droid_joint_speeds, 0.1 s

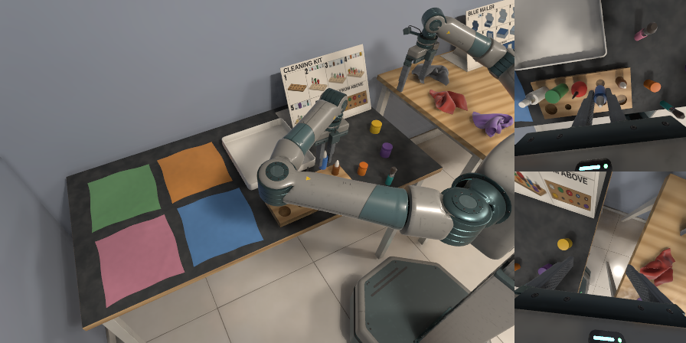R joints 81 48 -58 98 -93 115 -133, 612 -340 999, 0 0 -100, 0 -100 0, 128. L joints 89 44 -83 117 -87 96 -116, 534 207 928, 0 0 -100, -16 -99 0, 27. Torso joints 635. Base. Camera -34 849 1810, 56 -35 -75, -56 -83 -4

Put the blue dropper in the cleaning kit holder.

[0.00, 0.00, 0.00, 0.00, 0.00, 0.00, 0.00, 0.00, -0.18, -0.01, -0.08, -0.02, -0.21, -0.12, -0.02, 0.82, 0.000, 0.000, 0.000, 0.00]
